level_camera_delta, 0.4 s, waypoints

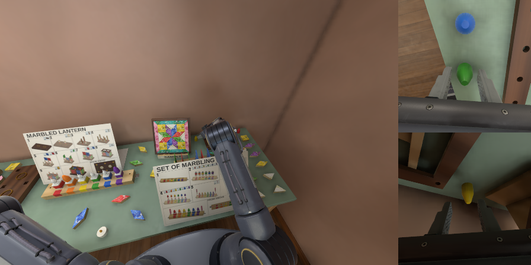R 16 660 689, -45 79 41, -67 0 -74, 40. L -798 708 34, 0 100 0, 10 0 100, 40. Base. Camera 735, 0 67 74, 100 0 0

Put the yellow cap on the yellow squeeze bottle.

R500500500 L500512500500500500500 B500500500
